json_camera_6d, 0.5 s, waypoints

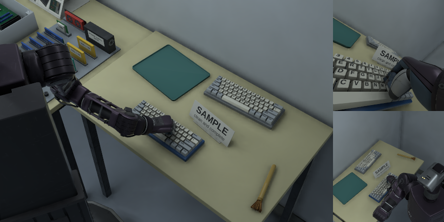R 9 68 1536, 31 45 83, 89 -44 -10, 0, tips 18 37 67, 15 41 105, 5 37 63, -9 33 55, -19 33 50. Base. Camera 1260, -2 -64 -76
{"arm": {"position": [0.009, 0.068, 1.536], "rotation": [-0.322, -0.775, 0.543, 0.894, -0.438, -0.096], "gripper": 0.000, "thumb": [0.018, 0.037, 0.067], "index": [0.015, 0.041, 0.105], "middle": [0.005, 0.037, 0.063], "ring": [-0.009, 0.033, 0.055], "little": [-0.019, 0.033, 0.050]}, "base": [0.000, 0.000, 0.000]}

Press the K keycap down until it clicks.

{"arm": {"position": [-0.004, 0.057, 1.543], "rotation": [-0.323, -0.775, 0.543, 0.897, -0.433, -0.084], "gripper": 0.000, "thumb": [0.018, 0.038, 0.067], "index": [0.015, 0.040, 0.104], "middle": [0.005, 0.037, 0.063], "ring": [-0.009, 0.033, 0.055], "little": [-0.019, 0.033, 0.050]}, "base": [0.000, 0.000, 0.000]}
